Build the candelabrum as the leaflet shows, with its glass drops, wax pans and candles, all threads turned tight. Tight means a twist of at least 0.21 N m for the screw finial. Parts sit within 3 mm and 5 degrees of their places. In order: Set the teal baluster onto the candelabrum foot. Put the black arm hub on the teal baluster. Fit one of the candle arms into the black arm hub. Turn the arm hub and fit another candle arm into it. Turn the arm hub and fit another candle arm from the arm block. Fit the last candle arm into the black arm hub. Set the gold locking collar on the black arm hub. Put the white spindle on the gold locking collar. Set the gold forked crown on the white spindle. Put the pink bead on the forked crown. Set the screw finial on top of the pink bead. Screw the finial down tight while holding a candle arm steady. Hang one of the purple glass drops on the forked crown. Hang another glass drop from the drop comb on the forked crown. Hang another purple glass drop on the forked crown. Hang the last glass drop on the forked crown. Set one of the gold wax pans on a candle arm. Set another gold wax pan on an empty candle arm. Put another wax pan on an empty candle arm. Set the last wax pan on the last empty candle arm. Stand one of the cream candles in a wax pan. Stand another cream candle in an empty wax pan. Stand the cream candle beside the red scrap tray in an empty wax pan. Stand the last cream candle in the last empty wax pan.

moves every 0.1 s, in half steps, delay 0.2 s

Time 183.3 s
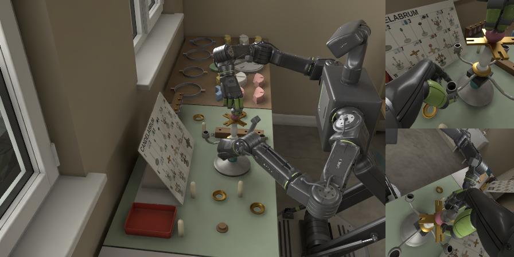C535 R542706574501600500536499407034t515522624i524572626m506571625r490541564l479539559e577680652 L537737547524585547589500455011t515471624i516434625m507455563r490457556l478458551e596709454

R504498502502458501500
hold
R502498505502498501500
hold
hold
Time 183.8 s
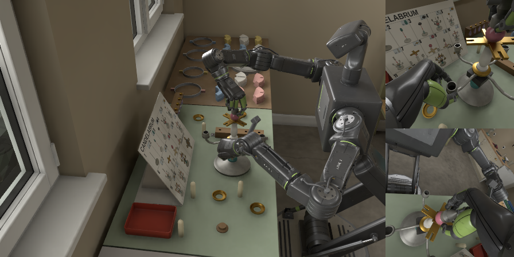C535 R542706574501600500573500432034t515522624i524572626m506571626r490540566l479539560e574680636 L537737547524585547589500455011t515471624i516434625m507455563r490457556l478458551e595709454

R503498499500504500500t500505500i500493500m500495500
R503498499499506502500
R504498502499504502500i500493499m500494500
Rt500499500i500498499m500494500
R504498502500502500500m500494500
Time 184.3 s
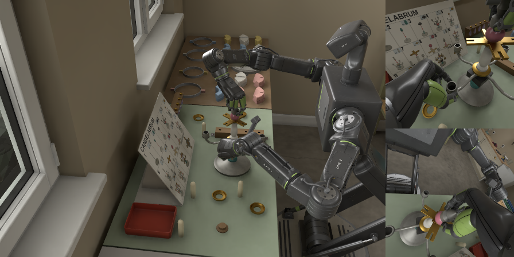C535 R542706574500600500572500431026t515526624i524567626m506567626r490540566l479539560e574680636 L537737547524585547589500455011t515471624i516434625m507455563r490457556l478458551e595709454

R501498503500508500500t501508499i499495499m500496499
R501498503500528500500t503526492i498487496m499490495r500500498l500500498
R502498505500552500500t504537486i497481494m499485492r500500497l501500497e509498558
R503498504500568500500t504533487i498482494
R503496504500572500500t505534486i497480493m499484492r500500497l501501497
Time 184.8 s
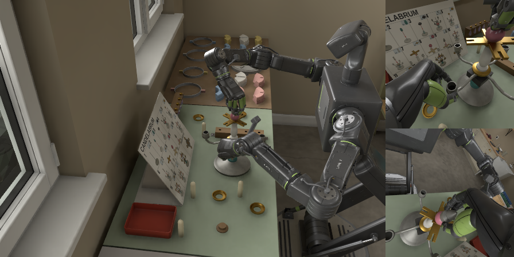C535 R542706574500600500565500424022t514527624i524565625m506563626r490540565l479539559e574680640 L537737547524585547589500455011t515471624i516434625m507455563r490457556l478458551e595709454

R505496503499574502500t507538483i497478492m499482491r500500497
R505498503499576502500t508542479i496476490m499480489l500500498e527478563
R504496502498574499500t509543477i496475490m500479489r500500497l500500498
R506496501498574499500l500500498
R506496501500574500500r500501497l500501498e529450528
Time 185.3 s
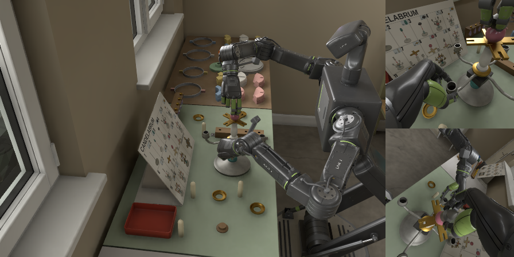C535 R542706575500600501497501400018t511530624i526564625m505562624r491540561l479540555e579677658 L537737547524585547589500455011t515471624i516434625m507455563r490457556l478458551e596709454

R511496501500574500500
R509496500500574500500t515541478m495478488r499501498l500501498
R509496500500574500500
R507496499502576501500t517542478i491477490m496477488r499501499l500501499e520434470
R505496498503576499500
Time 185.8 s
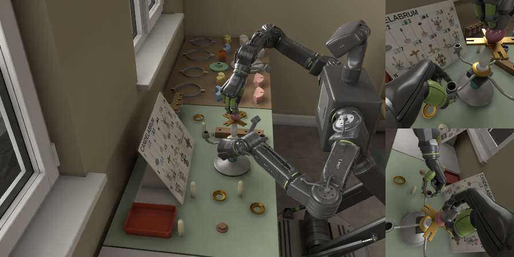C535 R542706575501600500439500421017t508531623i529562625m509563625r490541557l479541552e587665665 L537737547524585547589500455011t515471624i516434625m507455563r490457556l478458551e596709454

R506496496500574500500t516542477i495474488m499480489r500502499e514442446
R507496495500574500500t511543477i502473489m500482490
R506496492500574500500t505543477m502487493 Lt501489497i502512497
R504496488500574500500t500541478i505471488m502493497 Lt501493498i501508498
R502496487502568501500t495540478i505471488m500493497e503468423 Lt501492498i501509498
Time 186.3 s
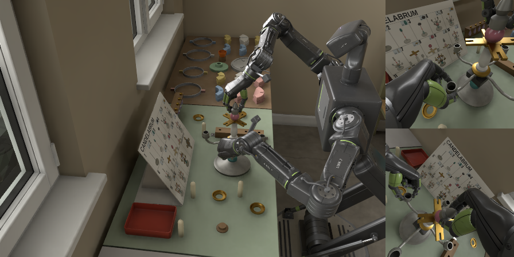C535 R542707577502600500401502486014t525531623i515566625m505554621r490543556l478542551e591650655 L538737547524585547589500455011t515471624i516434625m507455563r490457556l478458551e596709454

R501496489502556501500t494540478i503470487e505476433 Lt502490498i501511498
R498498490499532502500m500495498 Lt502488497i501512497
Lt502492498i501507498
R501496494500502500500t510537480i491471488m500491495 Lt502494499i501505499m500500501r500500501l501500501
Rt516539480i490470487m501485493 Lt501495499i500504499m499500502r500501502l501501502
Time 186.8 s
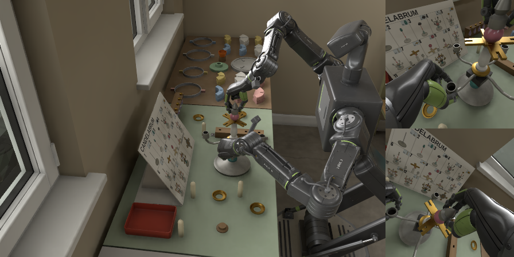C535 R542707576500600500406500533011t508535622i529565625m505556623r490543556l478542551e592643640 L538737547524585547589500455012t515472624i515435625m507455563r490457556l478458551e595709454

Li500505499m499500503
R504494488498498499500t519537480i489470486m499484493 Lr500501502l500501502
Rt512525485i495478490m495482491 Lm500500502
R506498501500500500500t511523486m495481489
Ri495477490m496480488
